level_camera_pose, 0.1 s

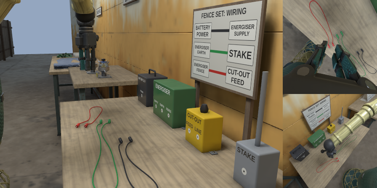R -245 146 1173, -1 100 0, 73 0 -68, 27. Base. Camera 1235, 0 23 97, 100 0 0
R439536543499600500573500432027 B500500500

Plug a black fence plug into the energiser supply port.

R446544534500600500582500442027
